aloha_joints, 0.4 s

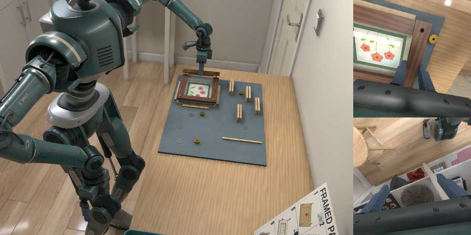R joints 71 87 -123 129 -130 54 -123, 222 -352 16, 0 -1 -100, 1 100 -1, 110. L joints 81 93 -110 103 -96 61 -157, 316 502 75, 1 -1 -100, -20 98 -1, 27. Torso joints 458. Base. Camera 702 -1020 1003, -25 75 -61, 94 34 4
[1.409, 1.624, -1.912, 1.806, -1.682, 1.067, -2.734, 0.24, 1.244, 1.511, -2.142, 2.257, -2.262, 0.942, -2.146, 1.00, 0.458, 0.000, 0.000, 0.000]

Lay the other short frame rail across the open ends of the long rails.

[1.402, 1.627, -1.917, 1.773, -1.608, 1.040, -2.795, 0.01, 1.244, 1.511, -2.142, 2.257, -2.262, 0.942, -2.146, 1.00, 0.458, 0.000, 0.000, 0.000]
